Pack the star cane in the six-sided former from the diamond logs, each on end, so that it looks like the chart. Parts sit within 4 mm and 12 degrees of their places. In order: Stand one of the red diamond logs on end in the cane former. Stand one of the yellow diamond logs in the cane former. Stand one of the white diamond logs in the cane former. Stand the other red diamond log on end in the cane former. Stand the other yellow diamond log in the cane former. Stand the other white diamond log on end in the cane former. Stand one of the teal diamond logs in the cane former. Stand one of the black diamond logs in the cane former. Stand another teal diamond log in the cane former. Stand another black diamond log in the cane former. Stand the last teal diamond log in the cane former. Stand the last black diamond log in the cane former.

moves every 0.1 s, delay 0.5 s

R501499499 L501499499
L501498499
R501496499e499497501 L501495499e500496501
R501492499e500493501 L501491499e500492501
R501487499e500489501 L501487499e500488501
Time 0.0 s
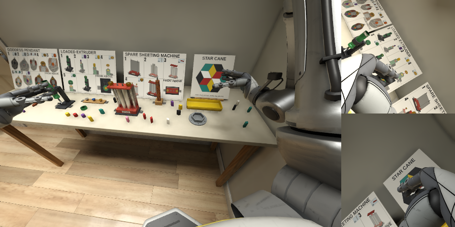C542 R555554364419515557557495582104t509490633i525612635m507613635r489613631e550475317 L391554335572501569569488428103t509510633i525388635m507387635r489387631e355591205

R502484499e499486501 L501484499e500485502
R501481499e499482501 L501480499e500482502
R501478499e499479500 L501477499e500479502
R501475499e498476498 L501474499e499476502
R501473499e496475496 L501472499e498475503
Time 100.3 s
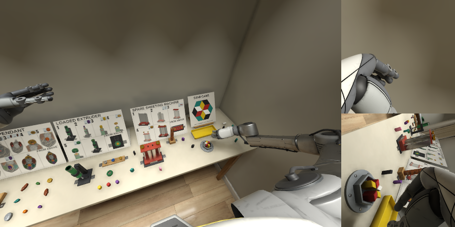C542 R585674379480578559403495474009t516533634i516569635m507547580r489544571e637580295 L391553335572501569569488428103t509510633i525388635m507387635r489387631e354591204

R513497518500518500500
R514497519500518501500
R514497519500518501500
R514498520500519501500
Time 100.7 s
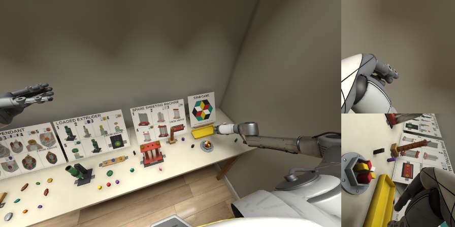C542 R592673387496580560400493502009t516533634i516569635m507547580r489544571e638581292 L391553335572501569569488428103t509510633i525388635m507387635r489387631e354591204

R514499520500519501500
R515498521500518501500
R516498521500518500500
R516499522500519500500
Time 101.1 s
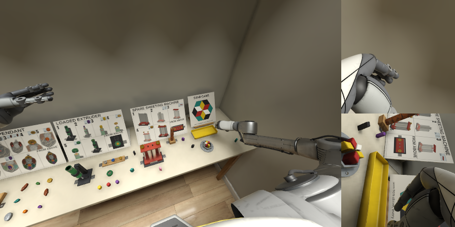C542 R598672395511580558404492528009t516533634i516569635m507547580r489544571e638585291 L391553335572501569569488428103t509510633i525388635m507387635r489387631e354591204

R517499523500519501500
R517499524501518501500
R518499525501518501500
R519499527501518501500
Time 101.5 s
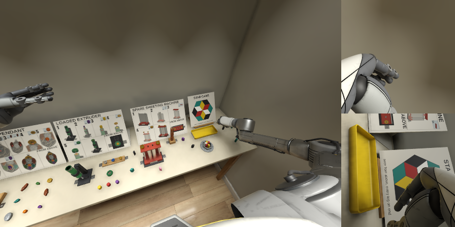C542 R606671404524582553416491553009t516533634i516569635m507547580r489544571e635590291 L391553335572501569569488428103t509510633i525388635m507387635r489387631e354591204

R521498529501518500500
R521498528500517500500
R519499526500514500500
R513498518501509500500
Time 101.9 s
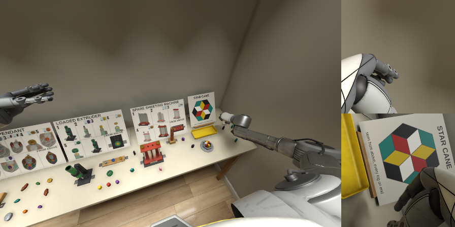C542 R614672414536582544433490574009t516533634i516569635m507547580r489544571e630597295 L391553335572501569569488428103t509510633i525388635m507387635r489387631e354591204

R505498508
hold
hold
hold
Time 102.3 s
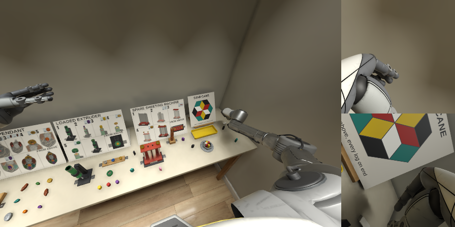C542 R623672426544584533454489588009t516533634i516569635m507547580r489544571e620602304 L391553334572501569569488428103t509510633i525388635m507387635r489387631e354591204

R500502499 L500502499
R500508500e495511502 L499508499e500508502
R500515499e496519502 L499516499e500517502
R499522498e496523502 L500523499e501523502
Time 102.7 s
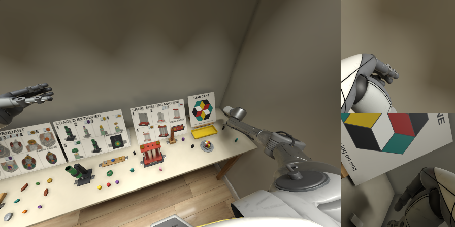C542 R626672429545583531459488590009t516533634i516569635m507547580r489544571e615603308 L392553334572501569569488428103t509510633i525388635m507387635r489387631e354591204

R500522499e495523503 L500523499e501523501
R500522499e495522503 L500522498e501522501
R500518499e498520502 L500519498e500520502
R499516499e499520502 L500517498e499519503
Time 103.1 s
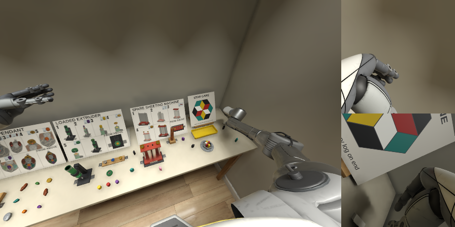C542 R626673430545583532459488590009t516533634i516569635m507547580r489544571e614603309 L391554334572501569569488428103t509510633i525388635m507387635r489387631e355590204

R500513499e502517501 L500513498e497516503
Re502509501 L500506498
hold
L500499498
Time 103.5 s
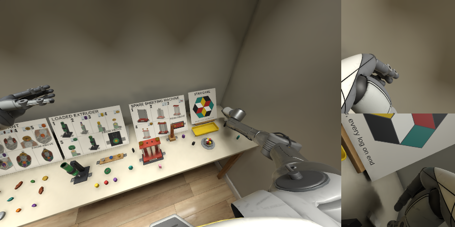C542 R626674429546583532459488590009t516533634i516569635m507547580r489544571e613604309 L391556334572501569569488428103t509510633i525388635m507387635r489387631e355591204

hold
hold
R499504499499500502500t500498500i500502500
R500508499499500504500t499496500i500503500
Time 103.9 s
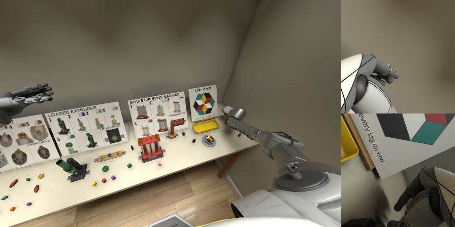C542 R626672430546583532459488590009t516533634i516569635m507547580r489544571e614604308 L391553334572501569569488428103t509510633i525388635m507387635r489387631e354591204

R500509499i500503500
R500509498
R500509498
R500507498
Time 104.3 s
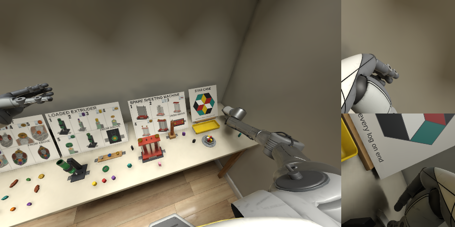C542 R626672430545583532459488590009t516533634i516569635m507547580r489544571e614604309 L391554334572501569569488428103t509510633i525388635m507387635r489387631e354591204

R499503499
hold
hold
R500501499t501502500i500499500
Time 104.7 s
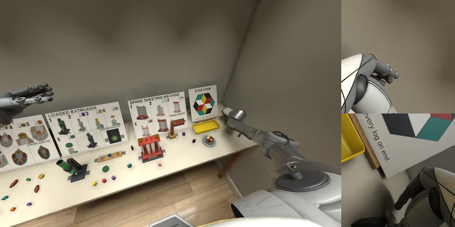C542 R626677430543585531459488591014t515529634i516572635m507547580r489544571e612605310 L391554334572501569569488428103t509510633i525388635m507387635r489387631e354591204

Rt501505500i500495500
hold
R500501499t501505500i500495500
Rt501505500i501495500
Rt501505500i501495500
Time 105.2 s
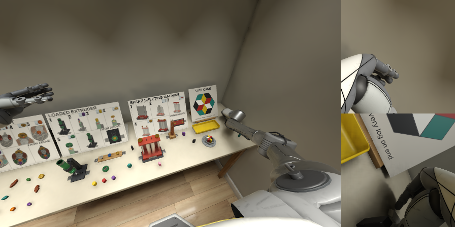C542 R626678430543585531459488591015t515529634i516572635m507547580r489544571e611606311 L391554334572501569569488428103t509510633i525388635m507387635r489387631e354591204

Rt501506500i500495500
Rt501507500i500495500
Rt501504499i500498499
Rt501508498i501495498m500500499r500500499
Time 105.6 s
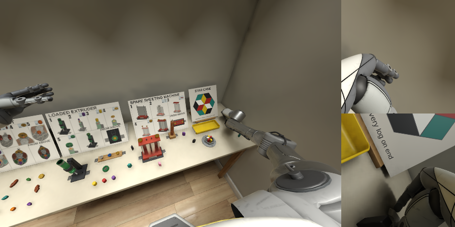C542 R626678430543585531459488591009t515531635i517566636m507547580r489544571e610606311 L391554334572501569569488428103t509510633i525388635m507387635r489387631e355591204

Rt501512496i501491496m500500497r500500497
R500500499t501513496i502490497m500500496
R500494499t501513497i502490497r500500497
R499485498t501511497i502489497m500500497r500500497
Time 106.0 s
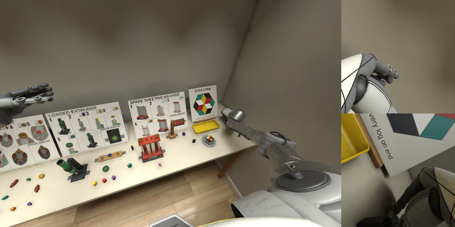C542 R626678430543585531459488591005t516533636i517562636m507547580r489544571e611606311 L391554335572501569569488428103t509510633i525388635m507387635r489387631e355591205

R498473493500501500500t500508498i501490497m500500497r500500497
R494464486499504500500t500505499i501493498m500500497r500501497
R487463475499509500500t500504499m500500497
R482468466500514501500t500506498i501492497m500501498r500501498
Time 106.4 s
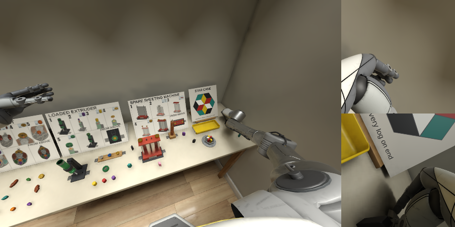C542 R626678430543585531459488591003t516536634i517562636m507547576r489544568e611606311 L391554334572501569569488428103t509510633i525388635m507387635r489387631e354591204

R482476464499515505500t500507498m500501498
R484484467497514510500t500509498i501491497
R487490470496511514500t500510497m500500498r500501498
R490493473495508517500t501511497i502490497m500500498
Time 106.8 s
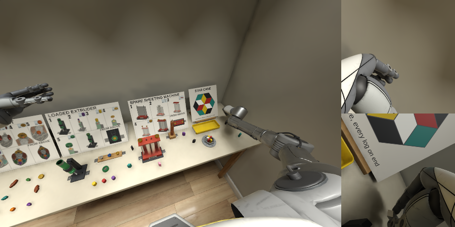C542 R624666426544585528463488592003t516536635i518562636m507547573r489545564e619601306 L391553334572501569569488428103t509510633i525388635m507387635r489387631e354591204

R491495475496506518500t501511497i502489496m500500498
R492496476496505519500t500510497
R493498477497504519500t500510497e514490484
R493499478497502519500t500510497r500501499e513489484
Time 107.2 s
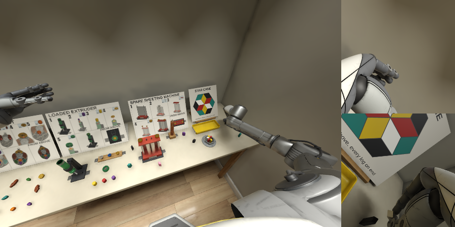C542 R616658411540590518484488598003t516535635i517561636m507548571r489545563e627601295 L391554334572501569569488428103t509510633i525388635m507387635r489387631e354591204

R494500479497500519500t500510497e512490484
R494501480498499519500t500510497m500501499e512489485
R495502481498499519500t500510497e511488486
R495503481497499520500t500510497 L500499499
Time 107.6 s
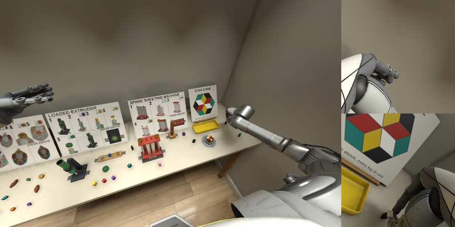C542 R612656400516598510495490599003t516536634i518561636m507548569r489546561e633599288 L391554334572501569569488428103t509510633i525388635m507387635r489387631e354591204

R496503482497499520500t500510497
R496505482498499519500t500510497
R496506483498499519500t500510497
R496507484498499519500t500510497
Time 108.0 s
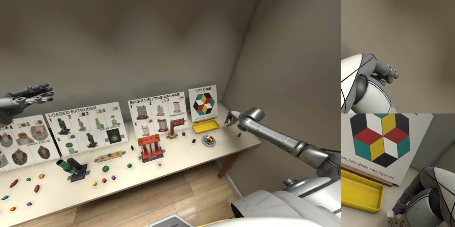C542 R608657392489599507498493600003t516536634i518561635m507549568r489547560e639594280 L391554335572501569569488428103t509510633i525388635m507387635r489387631e354591204

R497507485498499519500t500510497e499507494
R497508485498499519500t500510497
R496510485498499519500t500510497
R496512486498499519500t500510497
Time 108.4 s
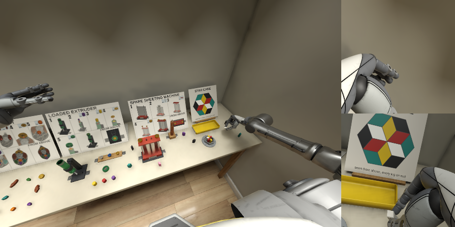C542 R604659384461592503498495600003t516536634i518561635m507549568r489547560e643589275 L391554335572501569569488428103t509510633i525388635m507387635r489387631e354591205

R496515487498498519500t500510497
R497516489498498518500t500510497
R498517492498499515500t500510497
R498515495498499511500t500510497
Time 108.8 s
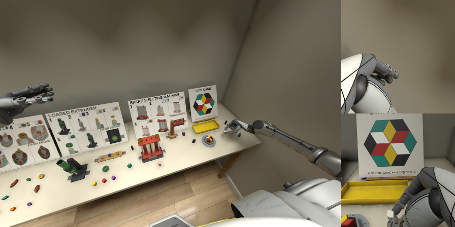C542 R602662378437578500497497600003t516536634i518561635m507549568r489547560e643591272 L391554335572501569569488428103t509510633i525388635m507387635r489387631e354591205

R499509497499499506500t500509498i501491497
Rt500510498i501490497
Rt500509498i501491497
R499499498500500500500t499505499i501494498m500499501r500499501
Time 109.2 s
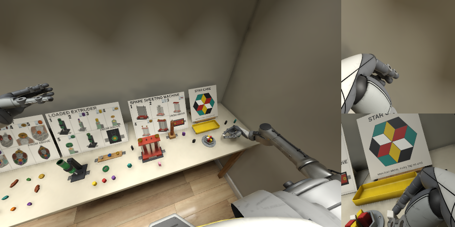C542 R600668373419558497496499600003t516536634i518561635m507549568r489547560e635607269 L391554335572501569569488428103t509510633i525388635m507387635r489387631e354591205

R499500499t499504499m500499503r500498502
R500503499500500499500t499504499m500499504r500498503
R500506499500500498500t499505499r500499503
R499507499t500505498i501495498m500500502
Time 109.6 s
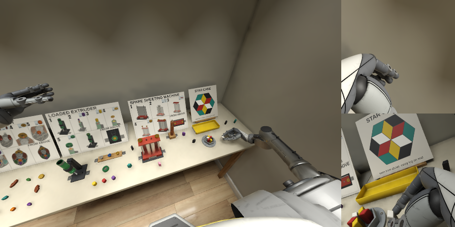C542 R599671372414552496495500600003t516536634i517561636m507549568r489547560e630613270 L391554335572501569569488428103t509510633i525388635m507387635r489387631e354591204

R499505499t500506498
R500503499t500506499r500500501
R501502499t499505499
Rt499505499m500499501
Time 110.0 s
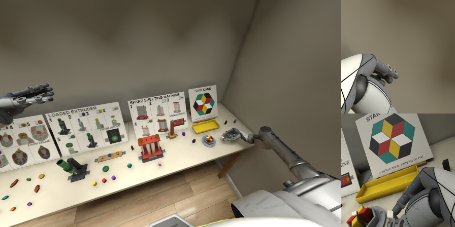C542 R599672372415552496495500600004t516535635i517561636m507548571r489545563e630613271 L391554335572501569569488428103t509510633i525388635m507387635r489387631e354591205

Rt499505499
Rt499505499
Rt499505499
Rt499504499i500496499
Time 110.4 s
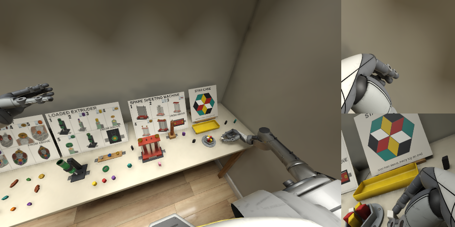C542 R599675372415553496495500600004t516535635i518561635m507548572r489545564e629614271 L391554335572501569569488428103t509510633i525388635m507387635r489387631e354591205

Rt500501500i500499500
Rt500499500i500501500
hold
Rt500499500i500501500
Rt500499500i500501500
